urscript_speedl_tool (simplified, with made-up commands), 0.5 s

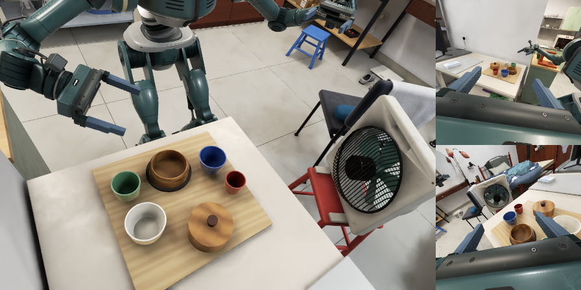R -125 413 409, 96 28 -5, -7 9 -99, 110. L 406 314 814, -63 7 -77, -77 10 63, 110. Base. Camera 639, 14 77 63, 98 -19 0

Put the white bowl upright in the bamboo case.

right: speedl(in_tool([-0.016, 0.120, 0.063, -0.49, -0.23, 0.13]), a=5)
right: rq_move(0)
left: speedl(in_tool([0.000, 0.000, 0.000, 0.00, 0.00, 0.00]), a=5)
left: rq_move(0)
set_base([0.000, 0.000, 0.000])
